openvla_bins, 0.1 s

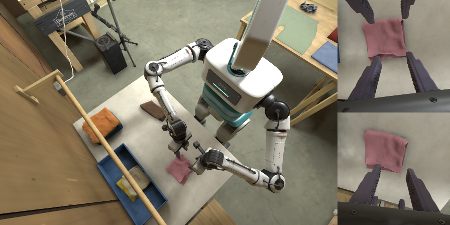R 74 224 967, 13 60 79, 68 -63 38, 51. L 140 278 940, -19 36 92, 67 -64 39, 50. Base. Camera 1152, -4 -42 -91

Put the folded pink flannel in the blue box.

128 132 136 128 128 128 101 128 131 136 128 128 128 100 128 128 128
